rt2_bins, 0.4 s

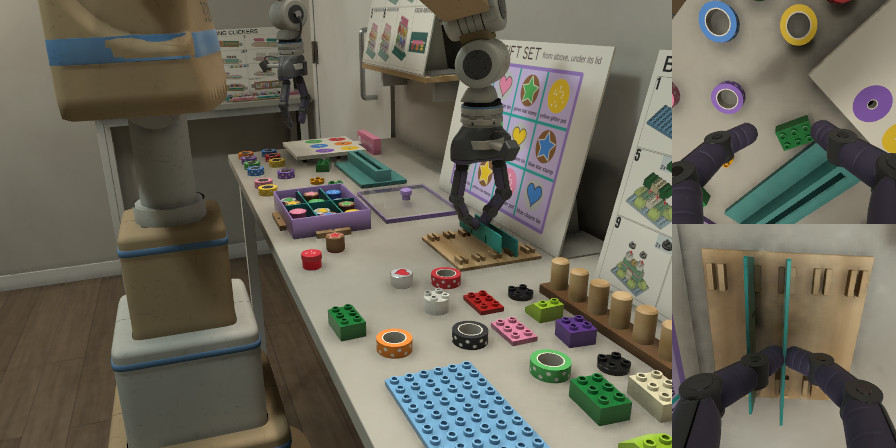R 463 -293 47, 1 0 -100, -100 -1 -1, 0, tips 0 -7 145, 0 7 146. L 308 328 121, 0 0 -100, 66 75 0, 38, tips 0 27 146, 0 -27 147. Base. Camera 34 -1100 363, 23 92 -33, 96 -26 -5

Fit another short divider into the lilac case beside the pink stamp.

0 118 142 163 128 129 148 255 128 128 128 128 128 128 128 128 128 128 128 128 178 128 128 128 128 128 128 128 128 128
